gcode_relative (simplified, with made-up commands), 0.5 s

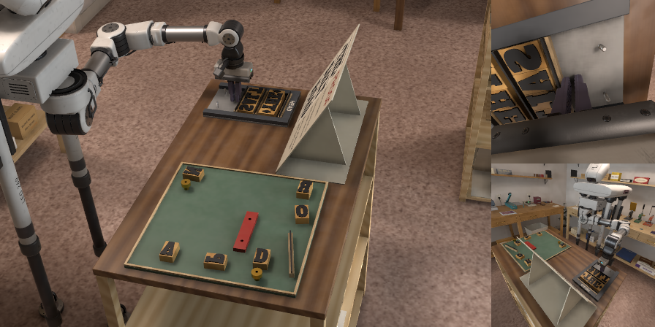R 566 422 26, 0 0 -100, -100 1 0, 8. Base. Camera 1181 -1363 1226, -25 75 -61, 96 28 -5

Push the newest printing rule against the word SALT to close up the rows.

G91 G1 X15.5 Y-0.2 Z0.0 A0.0 B0.0 C0.0 S8.9
